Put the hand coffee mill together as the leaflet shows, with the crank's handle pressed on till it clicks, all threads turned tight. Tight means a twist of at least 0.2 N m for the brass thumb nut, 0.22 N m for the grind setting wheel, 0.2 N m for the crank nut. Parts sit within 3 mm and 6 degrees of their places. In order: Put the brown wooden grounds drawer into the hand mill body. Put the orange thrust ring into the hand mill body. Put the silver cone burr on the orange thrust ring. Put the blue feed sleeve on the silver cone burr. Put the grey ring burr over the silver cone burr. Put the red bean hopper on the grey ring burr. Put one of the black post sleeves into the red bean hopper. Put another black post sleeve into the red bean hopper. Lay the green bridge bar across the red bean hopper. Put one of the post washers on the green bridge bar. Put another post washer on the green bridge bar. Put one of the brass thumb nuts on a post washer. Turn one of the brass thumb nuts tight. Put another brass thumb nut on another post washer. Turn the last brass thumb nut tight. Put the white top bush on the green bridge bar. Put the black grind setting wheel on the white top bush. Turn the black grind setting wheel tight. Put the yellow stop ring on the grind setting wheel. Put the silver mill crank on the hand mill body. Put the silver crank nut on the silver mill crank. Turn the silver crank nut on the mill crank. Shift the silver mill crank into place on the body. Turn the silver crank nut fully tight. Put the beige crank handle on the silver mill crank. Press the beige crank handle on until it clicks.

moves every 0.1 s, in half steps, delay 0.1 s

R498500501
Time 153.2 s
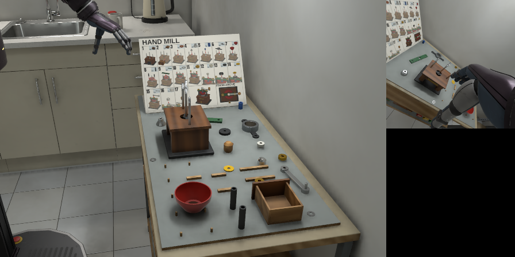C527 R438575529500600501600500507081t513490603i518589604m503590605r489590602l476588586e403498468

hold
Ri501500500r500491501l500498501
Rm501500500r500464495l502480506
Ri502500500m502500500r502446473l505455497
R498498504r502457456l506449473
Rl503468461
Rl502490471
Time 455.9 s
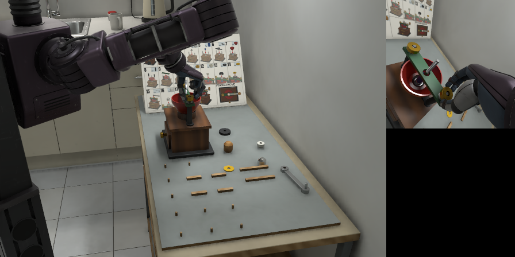C527 R496608518500600500583500555026t512520605i519559605m505557604r491536547l482535543e509537451

R497500500500382500500t500498500r500500501l500499501
R497498502503396500500m500501501r500499504
R497498502503408500500m500502501r500499503l500498504
R498498504501414502500i501501500r500499505e501516487
R500498503501416502500e508538490
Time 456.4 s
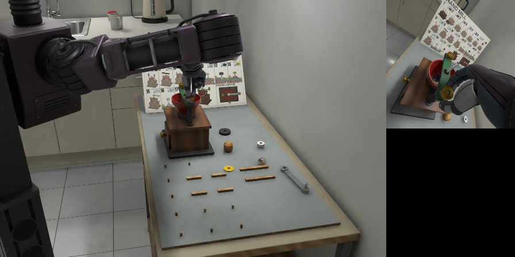C527 R495608518500600499508501600030t513518604i519561605m505560605r491535550l481534544e509542434

R498500501501416502500r500499504e512560504
R496500501503408500500r500500502l501500501e514562520
R494498499500392500500r500500502l501500501
R493498500500380500500t500505500i500496500m501495500l501500503
R494498502501378502500
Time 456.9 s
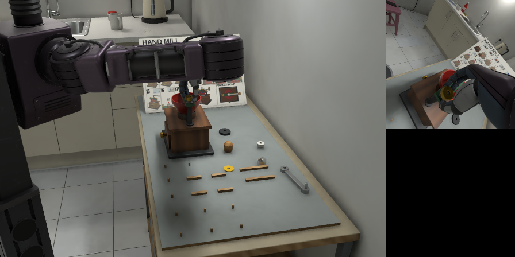C527 R496608518500600499438501579031t513517604i520562605m505561605r491534555l482533548e511553437

R495500503501400502500t500505500i500496500m500495500
R496498501501440502500t500502500i500496500m500495500e501500548
R497498500500502500500t500499500i500496500m500501500
R499500498500564497500i500496500e497482446
R499500498500604497500i500496500
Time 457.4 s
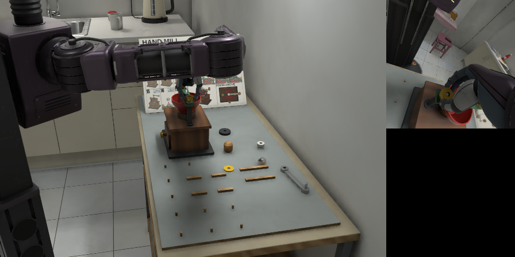C527 R495607518499600500404499528023t513520605i520556605m505556606r491534556l482533550e513556450

R499500498499620498500t500507499i499498500m500496499
R500498500500616500500t501513497i498495498m500492498r500500497l500500498
R501500502500606500500t501517495i498493497m499489497e486468449
R501500502502596499500i499492497l501500498
R501500502500592497500r500500498l501500498
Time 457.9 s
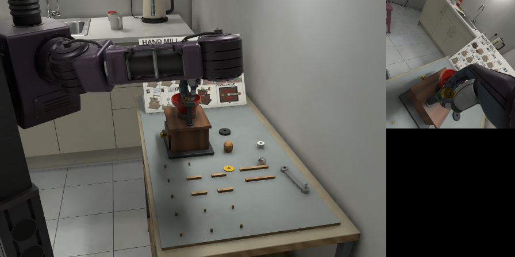C527 R495608518500600499461501592020t514524604i520555605m505557606r491534554l482533548e511551434

R503500500500592497500m500490496r500500498e497484500
R503500500500594497500t499513496r500500498l500500498
R503500500502606499500r500500498l500500498
R504498499502618499500e507490570
R504498499500624497500t498513496r500500498l500501498e503462603
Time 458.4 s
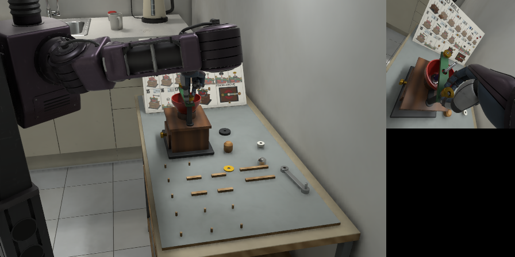C527 R495608518499600499536501593019t514524604i521555605m505557605r492534551l482533546e510547435

R504498499500620497500e488432623
R503498498499582496500e485438591
Rr500501498l500501499
hold
R504498495499502498500
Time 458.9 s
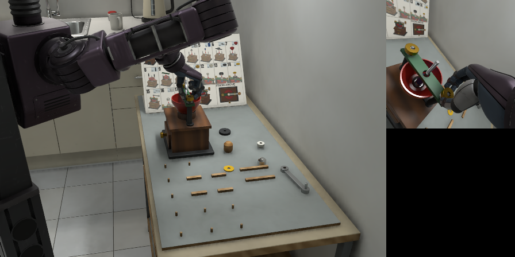C527 R495608519500600500590500543019t514523604i521554605m505556605r492534548l482534544e509537455

hold
R502498496499502498500t498509498i499497500m500496499
R502498496499504498500t500501500i500499500m500499500e496490505
R502498499500486500500t500498500i500502500m500502500e493480493
R500500500500440500500t500497500i500504500m500504500
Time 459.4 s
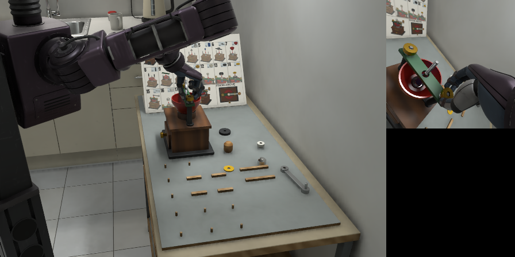C527 R495608519500600500591500542021t515522605i521555605m505556605r492535547l482535543e508536456

R497500500500398500500t499497500i500505500m500505500e512540394
R499500498500376500500
R499500498500380500500t499498500m500502500r500500502l500500501
R498498501502396499500t498499500i499502500m500501500r500498503l500499503
R495498503502408499500r500499505l500499502
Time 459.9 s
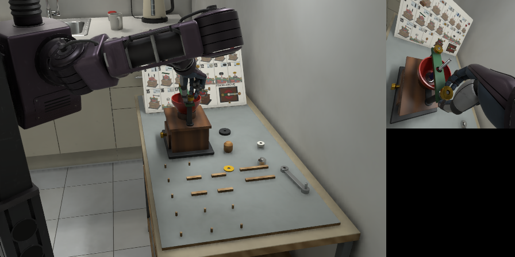C527 R496608518499600499540501592030t515518605i521560605m505561605r492535548l482535543e509541438

R498498504503416500500r500500503l501499504e499510481
R500498503501418502500r500500502e508540490
R498498501501418502500r500500502l500499503e513562498
R497498500500410500500l500499502e515568511
R496498501500394500500r500500502l500500502
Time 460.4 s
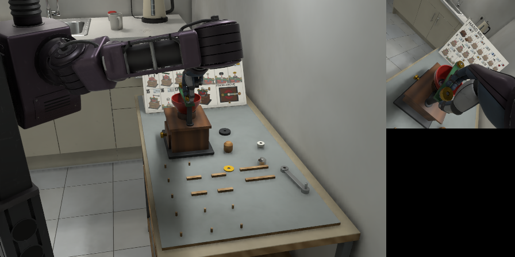C527 R496608518500600499464501593031t513517605i520561605m505561605r492533553l482533548e511550435

R494500502501382502500t499506500i500495500m500495500r500500502
R494498502501378502500
R496498501503394500500i500495500m500495500e506512579
R496498501503432500500t500500499i500495500m500494500
R496500501500486500500i500495500m500494500e499490513
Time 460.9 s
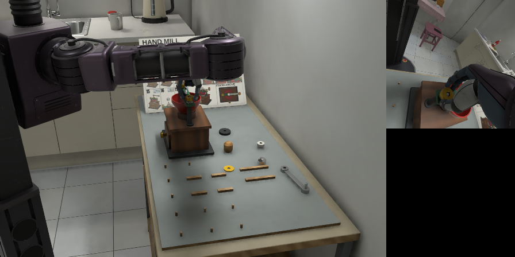C527 R496608518500600500407500537023t513521605i520557605m505557606r492533555l482533550e513556448

R497500500499552498500t500503499i499500500m500499499
R499500498498598497500t500511498i499499499m500499498r500501499l500500499
R500500497499620498500t501517496i499496498m500496497r500500498l500500498e490480412
R500500500500618500500t503518495i499492498m499492497r500500497l501500498
R498498501502608499500t503515496i499491498l501500498
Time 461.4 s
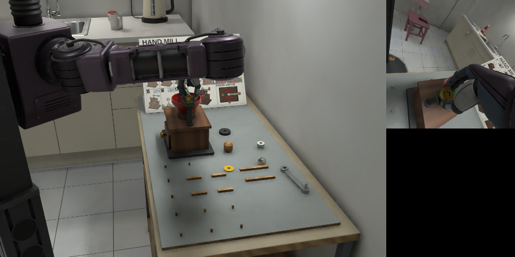C527 R496608518500600499435501576020t512523604i520556605m506556605r492534554l482533549e511551437

R497498502502596499500r500500498l501500498
R498498501502590499500m500491497r500500498l500500498e490466485
R498500501500590500500t502515496r500500498l500500498
R498500501500592500500
R498500501500600500500r500500498l500500498
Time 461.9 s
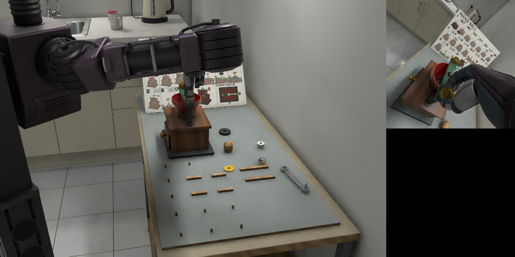C527 R496608518500600499501501600019t512523604i521555605m505555605r492533551l482533546e509546433

R500498500502614499500
R498498501500620497500e507474590
R498498501500622497500i498491497r500501499l500501499e491438621
R500498500500594497500e483430605
R500498500500550497500
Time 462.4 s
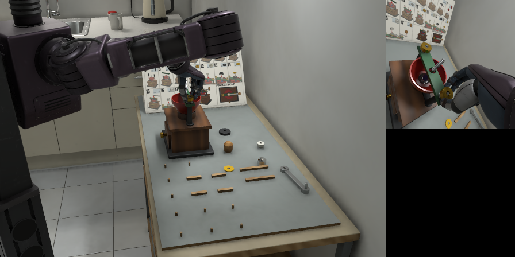C527 R495608518500600500579500561019t512523604i520555605m505555605r492533549l482533544e510541449

R500498500500516500500
Rt503517495i499493498m500493497r499501499l500501499
hold
Rt501512497i499495498m500495498r500501499
R498498501500504500500t500503499i499498499m500499499r501500500l500499500e496490505
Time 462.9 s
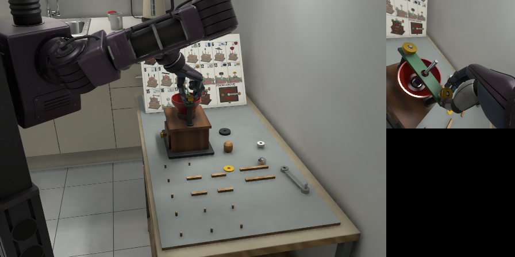C527 R496608518500600500591500542020t513522604i520555605m505554605r491535548l482535543e508536456

R498498501500496500500t500499500i500501500m500501500r501499501l500499501e496488498
R498498501500454500500t500497500i500503500m500503500r500499501e501496456
R498500501498408501500t500495500i500505500m500506500e510526405
R497500500500380503500i500505500m500507500r500499502l501499502e514562376
R497500500501378502500t499498500m500505500r500500505l501499504
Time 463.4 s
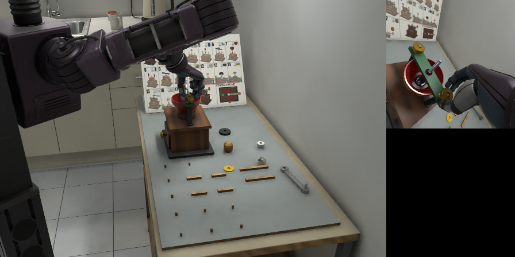C527 R496608519500600499576501565027t513518605i520558605m505557605r492534548l481534544e509536449

R497500500503388500500m500502500
R495498503503400500500t500501500i500501500r500500503l500500503
R495498503501410502500r500500502l500500502e497508482
R498498504503416500500e504528495
R498498501503416500500r499500502l500500502e510554500
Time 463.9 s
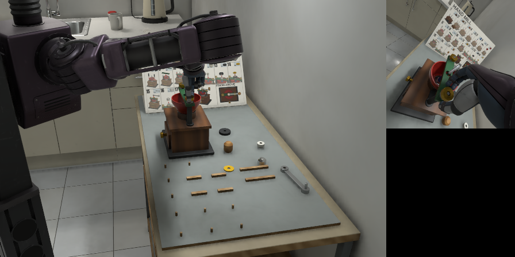C527 R495608518500600499498501600032t513517605i520561605m505562605r492534554l482533548e509543434

R498498501500410500500e514562512
R496500501500396500500
R494500502501384502500t500505500i500496500m500495500
R494498502501378502500e510518578
R496498501501390502500t500505500i500496500m500495500
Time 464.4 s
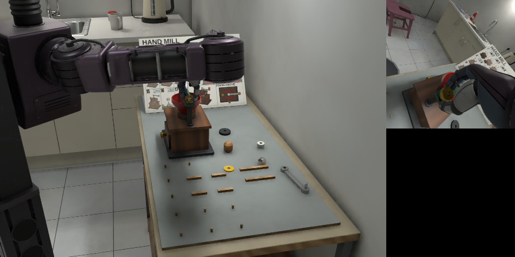C527 R496608518500600499428501570030t513518605i520561605m505561605r491534555l482533550e512554440

R496498501501430502500t499500500i500496500m500495500e502500555
R496500501500480500500t499499500i500496500m500495500
R497498500500546497500i500496500m500495500e498484465
R499500498499594496500i500496500m500500499
R500500497499620498500t500504499i499500500m500499499
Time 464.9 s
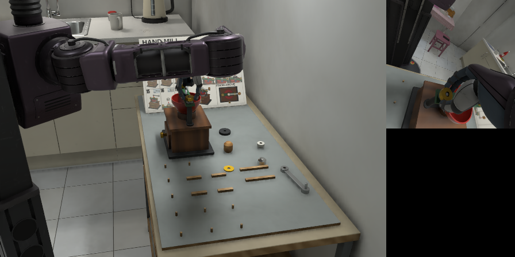C527 R495608519500600500406500535023t513518605i520555605m506554606r491534555l482533550e512555449

R500500497500618500500t501510498i499497499m500495498r500500499l500500499e487474421
R501500502502610499500t502515496i498494498m499491497r500500497l501500498
R500500503502600499500t502516495i499491497m499489496
R498500501502592499500t501515496l501500498e490468482
R500498500500590500500r500500498l501500498
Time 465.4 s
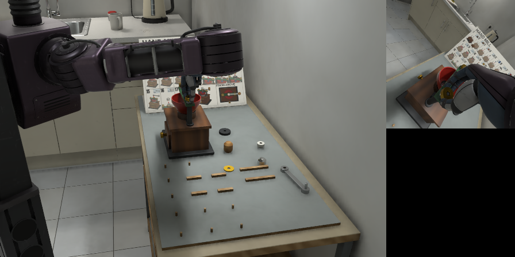C527 R495608518500600499471501596020t513522604i520554605m505555605r491534553l482533549e510548433

R498498501500590500500i498492498r500500498
R500500500500598500500t500515496r500500498l500500498
R500498500500610497500e508494558
R500498500500620497500r500500498l500500498e506476589
R498498501500624497500e493442619
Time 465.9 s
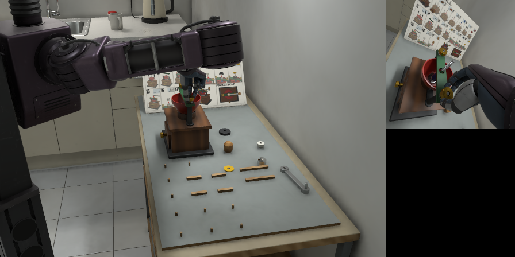C527 R495608518499600499547501588019t513523604i520555605m505555605r492533551l482533546e510545438

R500498500502596499500e481436606
R502498499500556497500r500501498l500501499
Rt500511498i499495499m500493498l500501499
R500498497t500511497l500501499
Rt500513496i499495498r500501499l500501499
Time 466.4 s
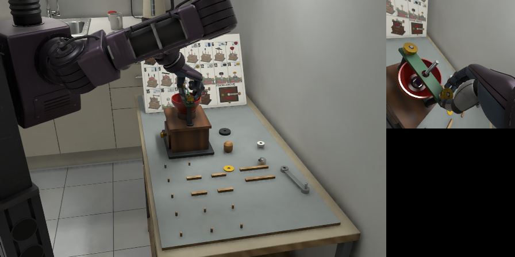C527 R496608519500600500591500542020t512521605i520554605m505554605r492534548l482534544e508536456

Rt500515496i499494498m500493497
Rr500501499
Rr500501499
hold
Rt500513497i499495499
R497498500500502500500t500505499i499498499m500497499
Rt500499500i500501500m500501500e497490502
R497500500501468502500t500497500i500503500m500503500
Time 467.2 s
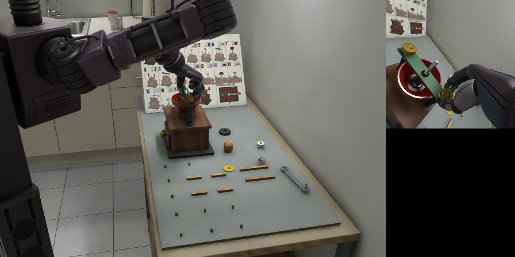C527 R496608519501600500591500541021t513521605i520554605m506554606r492536547l482535543e508536457

R497500500500420503500t500496500i500505500m500505500
R497500500500386503500t500495500i500506500m500508500r500499501l500499503e515550378
R497500500501376502500t500498500m500505500r500498505e508560385
R496500501501384502500r500499504l501499505
R497498502503400500500t500501500r500499506
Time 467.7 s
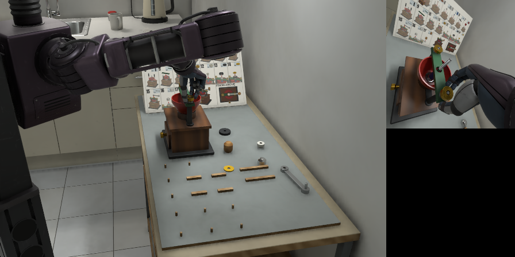C527 R496608518499600499541501591033t513516605i521561605m506562606r492534550l481534546e510542440

R496496505503412500500t500501500l500500502
R498496504503414500500r500500504l500500501e501520487
R500498503502414499500r500500502l500500501e508546494
R498500501501412502500e513568505
R496500501501400502500
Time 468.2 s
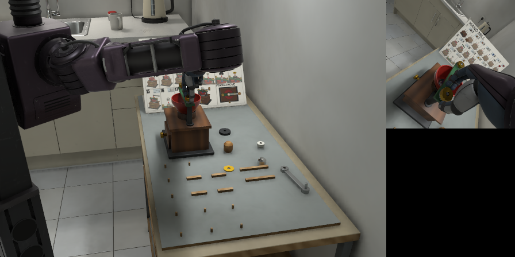C527 R496608519500600500470501595032t513517605i521561605m506562606r492534555l482534549e510547433

R494500499501384502500t500505500i499495500m500494500l500499501
R494498502503378500500
R494498502501382502500t500505500i500495500m500494499
R496498501500416500500t500505500i500495500m500494499e502496567
R496498501500462500500t499500500i500495500m500496500
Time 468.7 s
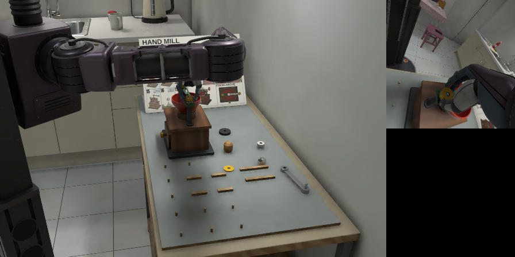C527 R495608518499600500406499534023t514520605i520556605m506556605r492533555l482533550e513557447

R497498500500528497500i500495500m499500500
R498500501499582498500t499507498i499498499m499497499
R500500500499614498500t500515496i499496498m500495497r500500498l501501498
R500500500499620498500t502520494i499494497m500492496
R498500501500612497500t502517495i499492497r500500497e487474436
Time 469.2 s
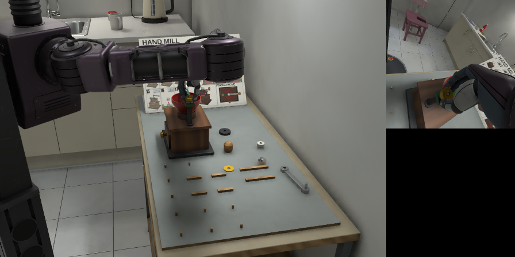C527 R496608518500600499437501578020t513522604i520554605m505555605r492533554l482533548e512554438

R498500501502602499500l500500498
R498498501500596500500r500500498e490466475
R498500501500594500500t503516496i498492498r500500498l500500498
R498498501500594500500
R498498501502602499500r500500498l500501498
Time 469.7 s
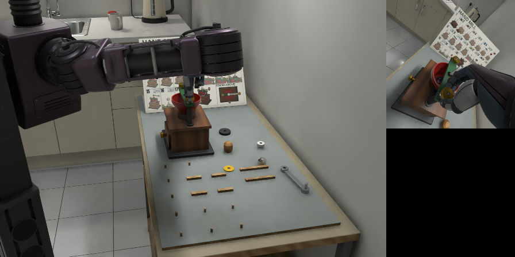C527 R495608518500600499504501600019t512522604i520554605m505555605r492533551l482534546e510548432

R500498500502612499500e509494552
R498498501502620499500i498491497m500491497r500500498l500501498e506470589
R498498501499622498500e495438618
R500498500499602498500e483428612
R500498500499560498500r500501499l500501499
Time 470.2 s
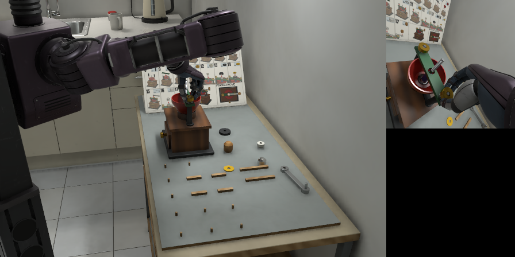C527 R495608519499600500582501557019t513522604i520554605m505555605r492533549l482535544e511543447

hold
R500498500499506498500
R500498500499502498500t503511497i499494499m500494498r499501499
Rt502513497
Rt502511497m500495498
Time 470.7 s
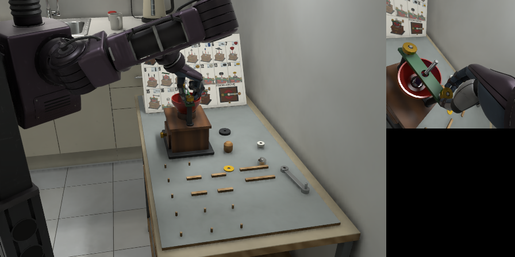C527 R496608518500600500591500542020t514522605i520554605m505554605r491535547l482536543e509537456

R498498501500502500500t500504499i500498499m500498499r501500500e496492505
R498500501500500500500t500499500i500501500m500501500e493482505
R498500501500464500500t500498500i500503500m500503500e497486468
R496500501498418501500t500496500i500505500m500505500e510518413
R497500500500384503500t500496500i500506500m500507500r499499503l500499503e513550379
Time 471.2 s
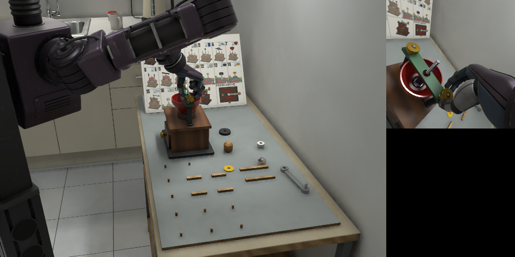C527 R496608519500600500584500554025t514519605i520556605m506556605r492535547l482536543e508535455

R498500497501374502500t499498500m500505500
R497500500503386500500r499499506l500499503
R495498503502404499500l501498503
R496498505500416500500l501498504
R498498504500420500500r500500502l500499502e502518489
